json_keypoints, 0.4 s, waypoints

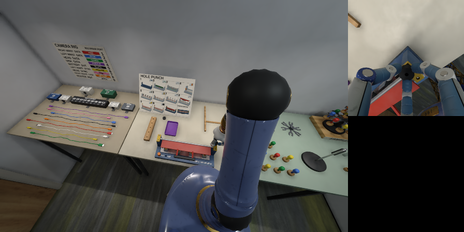R 379 -23 122, 1 3 -100, -96 -27 -2, 21, tips 0 -17 146, 16 9 146, -16 11 147. Base. Camera 14 164 790, 61 11 -79, 18 -98 0
{"arm": {"points": [377.4, -26.2, 242.0, 398.6, -17.2, 122.5, 359.6, -28.1, 121.6], "thumb": [0.0, -16.6, 146.0], "index": [16.2, 9.4, 146.2], "middle": [-15.6, 11.5, 146.5]}, "base": [0.0, 0.0, 0.000]}

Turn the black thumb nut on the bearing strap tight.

{"arm": {"points": [377.4, -25.5, 242.8, 398.9, -10.9, 123.4, 357.7, -31.2, 122.3], "thumb": [0.0, -19.9, 146.4], "index": [19.0, 10.7, 146.7], "middle": [-18.3, 13.2, 146.8]}, "base": [0.1, -0.2, 0.000]}
